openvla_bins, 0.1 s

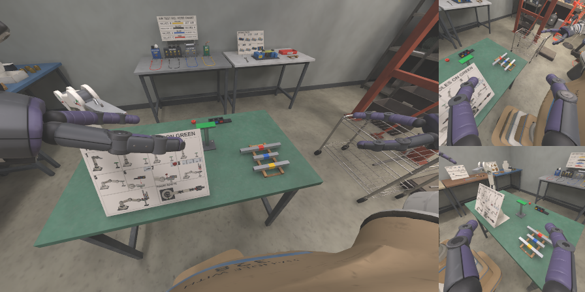R 335 -42 341, -82 -11 57, 52 -57 64, 123, tips 0 -70 146, 0 69 147. L -105 -24 212, 67 -4 74, 71 32 -62, 124, tips 0 70 146, 0 -70 147. Base. Camera 623, 0 -70 -71

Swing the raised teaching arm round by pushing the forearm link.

115 119 140 142 131 123 236 128 129 128 128 125 128 121 125 134 109 125 100 237 128 127 128 128 129 128 128 128 128
